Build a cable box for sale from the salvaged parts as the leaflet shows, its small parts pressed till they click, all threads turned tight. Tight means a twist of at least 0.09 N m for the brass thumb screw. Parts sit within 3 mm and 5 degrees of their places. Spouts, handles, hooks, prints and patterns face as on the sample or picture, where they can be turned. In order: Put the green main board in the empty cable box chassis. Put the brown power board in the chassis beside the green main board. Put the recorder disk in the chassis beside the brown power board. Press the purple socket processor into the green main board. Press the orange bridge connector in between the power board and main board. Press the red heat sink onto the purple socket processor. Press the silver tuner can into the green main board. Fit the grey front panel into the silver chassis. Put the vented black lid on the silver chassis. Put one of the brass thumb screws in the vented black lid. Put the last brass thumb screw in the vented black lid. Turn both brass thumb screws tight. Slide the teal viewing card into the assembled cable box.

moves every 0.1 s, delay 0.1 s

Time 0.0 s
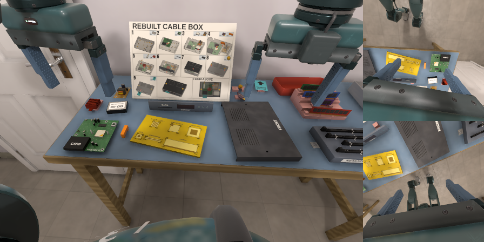C544 R547548315501600500597500477110e605505271 L452545317500600500402500522110e391491274

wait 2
L498500501500498500500
L495499502501496500500
L491498502501493499500
L488498503501490499500e494503491
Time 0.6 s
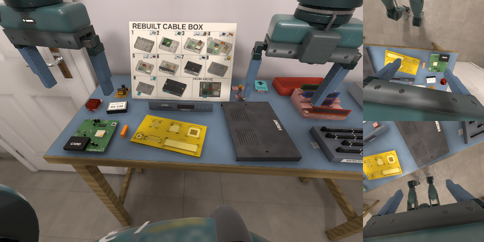C544 R547548315501600500597500477110e605505271 L450545317501600501401500516110e389493273

L484497504502488499500e493502488
L482497505502486499500e491504487
L479497505502483499500e490507487
L476498504502481498500e488510485
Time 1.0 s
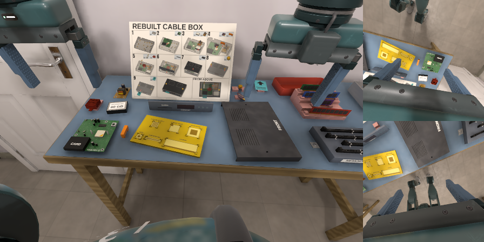C544 R547548315501600500597500477110e605505271 L442543319502600504400502494110e385495267

L475499504502480497500e487512484
L474500503502478497500e487513484
L472502503501476496500e486516485
L472504502500476495500e486518485
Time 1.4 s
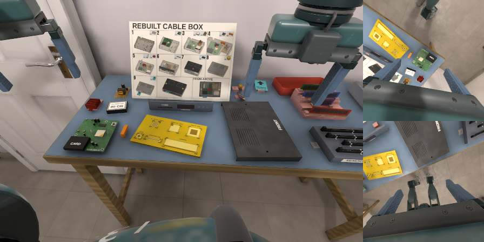C544 R547548315500600500597500477110e605505271 L430544321506600507408508461110e379501260

L473506502499476495500
L475508501499475494500
L477511501498475494500
L480514501497475494500e490525495
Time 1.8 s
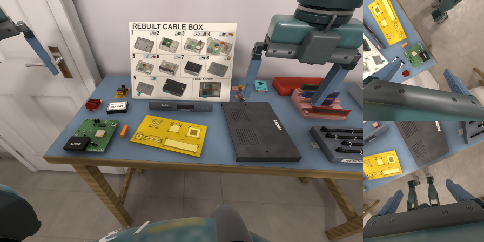C544 R547548315500600500597500477110e605505271 L419547321512599509430515430110e374511254

L483515502496476494500e489530498
L486517503495477494500e492527501
L490518504495478494500e494526503
L495518505494479495500e495526508
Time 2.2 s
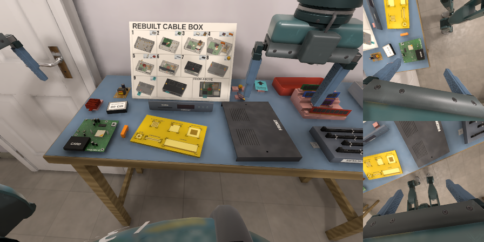C544 R547548315501600500597500477110e605505271 L413555322519598507461514409110e370523254

L498518506494481496500e497525512
L501518507494482497500e498523512
L504516508494483498500e500520516
L506514509493484499500e500517517
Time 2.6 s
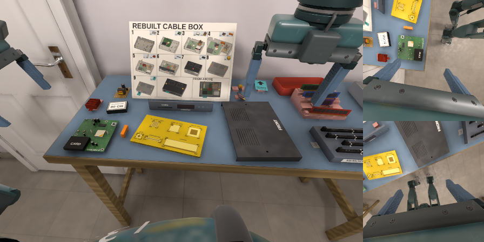C544 R547548315501600500597500477110e605505271 L414562325522598504489506401110e369533260

L507513509494485500500e501513519
L508511509495486501500e502509518
L508509509495487503500e504507518
L508507509496488504500e505505519
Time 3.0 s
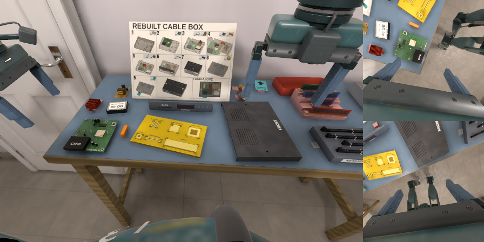C544 R547548315501600500597500477110e605505271 L417567330519598500511498401110e370538268

L508505509497488504500e505503517
Re500499499 L507503509497489505500e505499516
L506501508498490505500e505498515
L505499508499490506500e507496514
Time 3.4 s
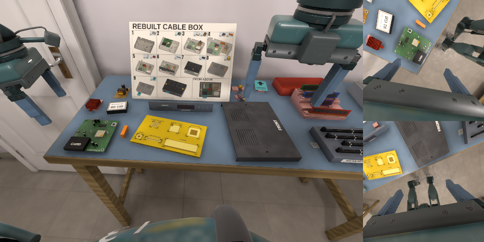C544 R547548315501600500597499477110e605505270 L420569333512599499528496404110e373538275

L504500507499491506500e506495512
L503499506499492505500e505494509
L501498506500493504500e505494508
L501498505501494504500e503495505
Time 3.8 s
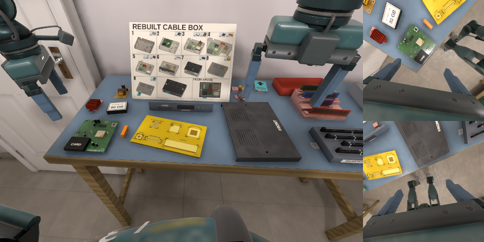C544 R547549315501600500597499477110e605505270 L421568336504600499540497408110e375536280

L501499503501495503500
L501499502500497502500
L500499502500498502500
hold
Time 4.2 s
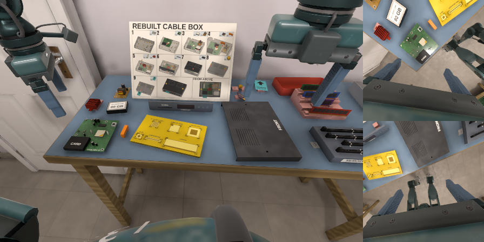C544 R547548315501600500597499477110e605505270 L422568337500600500545500411110e375535281

hold
hold
L500505511500493500500
L500511523500484500500
L501523536499476500500
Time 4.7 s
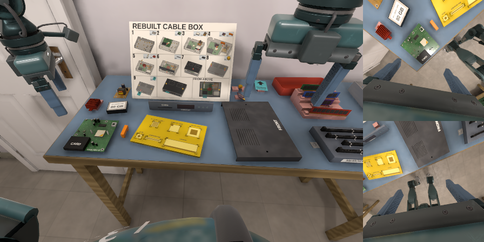C544 R547548315501600500597500477110e605505271 L422569341500600500552500415110e377535285

L501533543499469500464
L498538534500462500500e511502517
L494537515500459500500e501504502
L490527483501462500500
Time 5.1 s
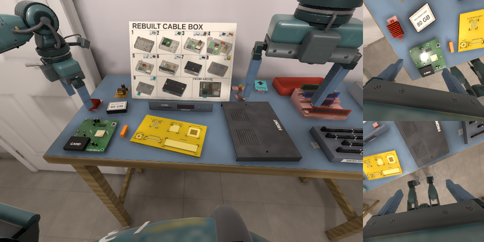C544 R547548315501600500597499477110e605505270 L421583355500600499587500450091e381536291

L488518457501469500500
L491517458500478500500
L495520471500486500500
L497521486499493500500
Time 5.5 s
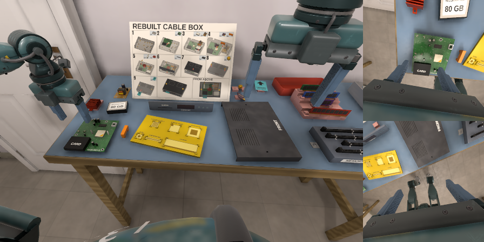C544 R547548315501600500597500477110e605505271 L417593341500600500600500490074e374539278

L499518496
L500510499
hold
hold
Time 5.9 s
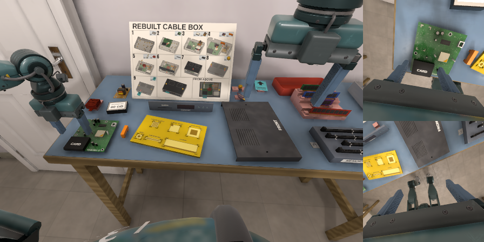C544 R547548315501600500597500477110e605505270 L416599338500600499600500494074e373540277

hold
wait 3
L501510500501500500500
L502519499
L501520499
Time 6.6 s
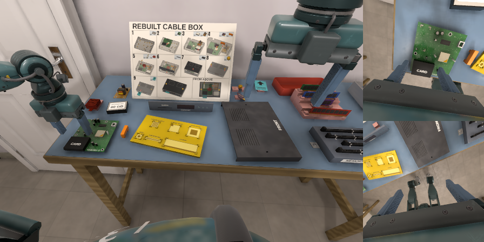C544 R547548315501600500597500477110e605505270 L417602338500600500600500494074e373540277

L500515500
L500508500
L500503500
hold
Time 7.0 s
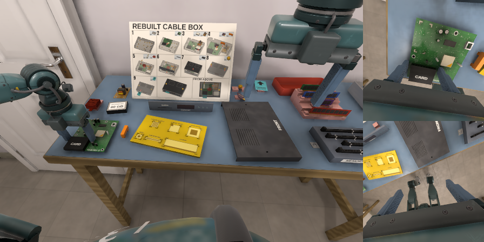C544 R547548315501600500597499477110e605505270 L417607338500600500600500494074e373541277

L500500500500500500477
hold
hold
hold
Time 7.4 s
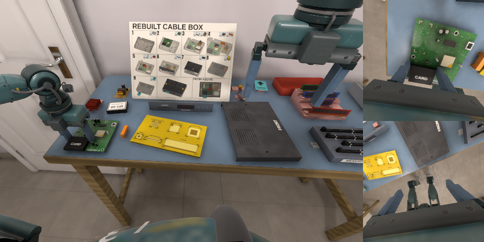C544 R547548315501600500597500477110e605505270 L417607338500600500600500494062e373541277

hold
hold
L503485500500501500500
L508471499500502500500
L524469497500504500500
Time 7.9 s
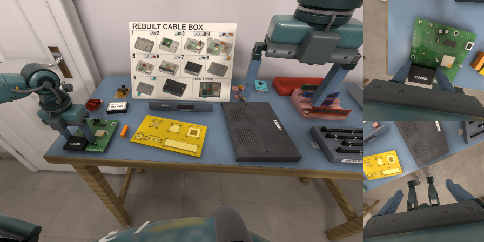C544 R547548315501600500597499477110e605505270 L418603338500600500600500493061e373540277

L541472496500507500500
L550477496500509500500e516491529
L554481496500509500500e520490534
L554483495499508500500e523490535
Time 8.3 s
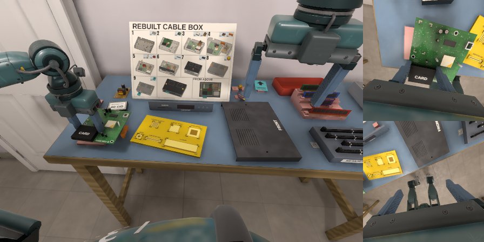C544 R547549315501600500597499477110e605505270 L436592337500600501598500482061e380537289

L555483495499508500500e529489537
L555483496500508500500e531488535
L554483496500508499500e535487533
L554482496500508499500
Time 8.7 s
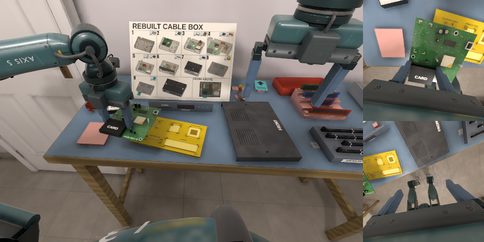C544 R547548315501600500597499477110e605505270 L460584335499600500595501470061e394531305

L554482495500507500500
L553483496500506500500
L551483497500506499500
L545486496500506499500
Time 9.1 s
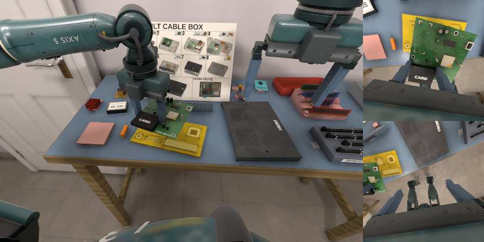C544 R547548315501600500597499477110e605505270 L484576333499600500592501460061e413526317

L536490497500504499500
L522500499500502500500
L509508500500501500500
L502507500
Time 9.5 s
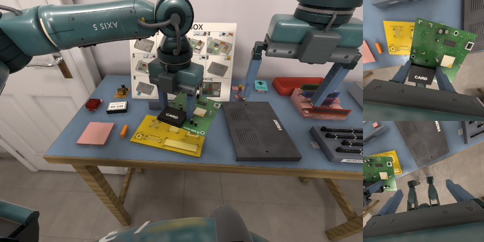C544 R547548315501600500597499477110e605505270 L498574332499600500589501455061e423525320

L500503500
hold
hold
hold
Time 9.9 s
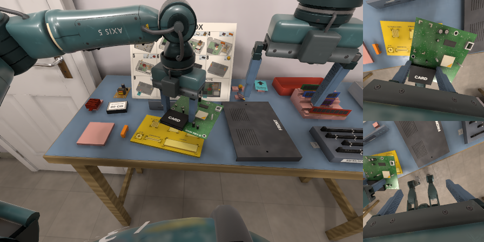C544 R547548315501600500597500477110e605505270 L498575332500600500589500455061e423526321

B503500506
B509501518
B515503531
B520504541
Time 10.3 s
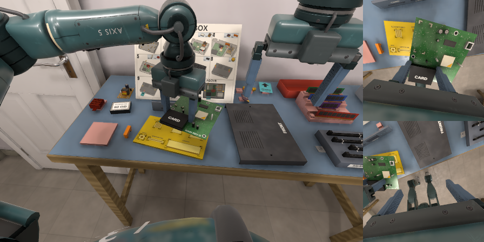C544 R547548315500600500597500477110e605505271 L498575332500600500589500455061e423526321

B525505551
B529506560
B533507567
B535508572
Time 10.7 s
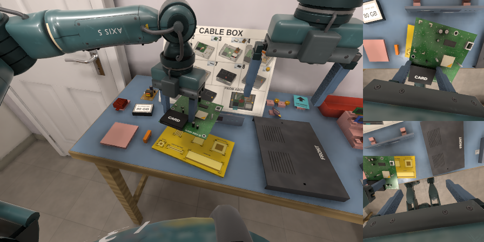C544 R547548315500600500597500477110e605505271 L498575332500600500589500455061e423526321

B536508574
B536508575
B535507573
B533507569
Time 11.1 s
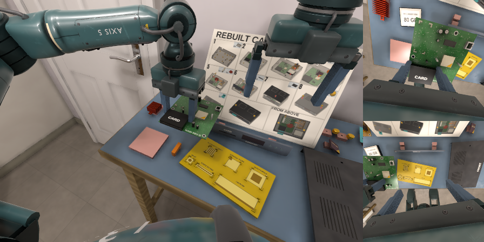C544 R547548315501600500597499477110e605505270 L498575332500600500589500455061e423526320

B531507563
B527506556
B522504547
B518503537
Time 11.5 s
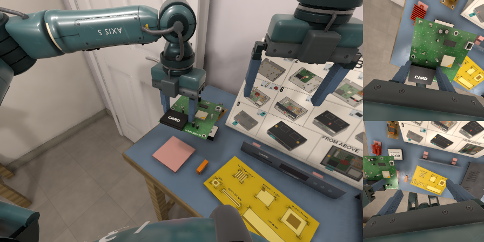C544 R547548315501600500597499477110e605505270 L498576332500600500589500455061e423526320

B512502525
B506501512
hold
hold
